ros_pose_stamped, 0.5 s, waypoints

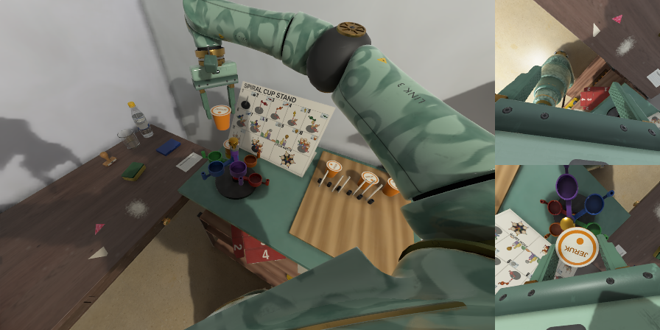R 561 -111 321, -16 -1 -99, -3 100 -1, 60. L 361 387 347, 0 0 -100, 89 -45 0, 110. Base. Camera 125 -27 577, 62 -24 -75, -36 -93 0
right_pose: {position: {x: 0.5605, y: -0.1113, z: 0.3208}, orientation: {x: 0.014, y: -0.997, z: 0.006, w: 0.078}}
right_gripper: {position: 0.0605}
left_pose: {position: {x: 0.3610, y: 0.3871, z: 0.3465}, orientation: {x: 0.853, y: 0.522, z: 0.001, w: 0.001}}
left_gripper: {position: 0.1100}
base: {forward: 0.0000, left: 0.0000, turn_left: 0.000}

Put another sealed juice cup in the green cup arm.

right_pose: {position: {x: 0.5865, y: -0.0743, z: 0.2398}, orientation: {x: 0.009, y: -0.997, z: 0.004, w: 0.075}}
right_gripper: {position: 0.0575}
left_pose: {position: {x: 0.3606, y: 0.3864, z: 0.3472}, orientation: {x: 0.854, y: 0.521, z: 0.000, w: -0.001}}
